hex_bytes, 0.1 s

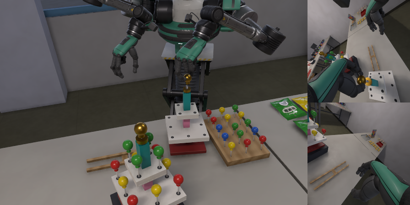R -126 431 859, 5 100 -7, -84 0 -54, 45, tips 15 17 125, 23 77 125, 7 77 125, -10 41 66, -22 39 59. L 95 421 789, 6 100 0, 85 -6 53, 22, tips 15 -25 124, 24 -61 126, 6 -63 125, -10 -43 56, -22 -42 51. Base. Camera 754, -3 56 83, 100 6 0

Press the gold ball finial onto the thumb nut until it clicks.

80080080080080080087E800800800800800800800800800800800800800800800800800800800800800ED9800800800800800800800800800800800800800800800800800800
